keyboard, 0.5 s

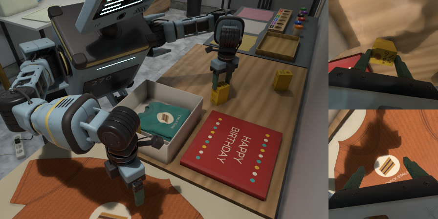R -95 562 370, -1 100 1, 58 1 -82, 100. L 243 589 882, -1 100 -1, 86 1 52, 60. Base. Camera 683, 0 64 77, 100 0 0

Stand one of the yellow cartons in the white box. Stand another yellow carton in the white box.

L> a3 r44 s2 e1 x3
